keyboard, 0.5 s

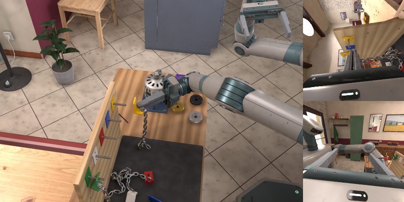R 408 664 938, -3 7 -100, -99 13 3, 128. L -46 925 836, -86 1 -52, 0 100 2, 3. Base. Camera 1203, 0 73 68, 100 0 0

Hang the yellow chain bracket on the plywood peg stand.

L> a13 f4 w2 x3
